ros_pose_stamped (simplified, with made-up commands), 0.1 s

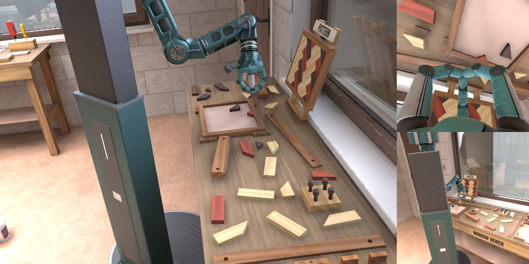R 316 -262 943, 4 -4 -100, 82 58 1, 0, tips 0 -9 137, 7 4 138, -7 4 137. Base. Camera -709 -963 1479, 63 61 -48, 66 -75 -10
pose: {position: {x: 0.3156, y: -0.2622, z: 0.9434}, orientation: {x: 0.459, y: 0.888, z: -0.010, w: 0.027}}
gripper: {position: 0.0000}
thumb: {thumb_x: 0.0000, thumb_y: -0.0085, thumb_z: 0.1371}
index: {index_x: 0.0070, index_y: 0.0040, index_z: 0.1375}
middle: {middle_x: -0.0068, middle_y: 0.0039, middle_z: 0.1371}
base: {forward: 0.0000, left: 0.0000, turn_left: 0.000}

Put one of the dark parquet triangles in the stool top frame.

pose: {position: {x: 0.3371, y: -0.2336, z: 0.9290}, orientation: {x: 0.458, y: 0.888, z: -0.010, w: 0.038}}
gripper: {position: 0.0049}
thumb: {thumb_x: 0.0000, thumb_y: -0.0120, thumb_z: 0.1367}
index: {index_x: 0.0110, index_y: 0.0066, index_z: 0.1366}
middle: {middle_x: -0.0109, middle_y: 0.0065, middle_z: 0.1366}
base: {forward: 0.0002, left: 0.0000, turn_left: 0.000}
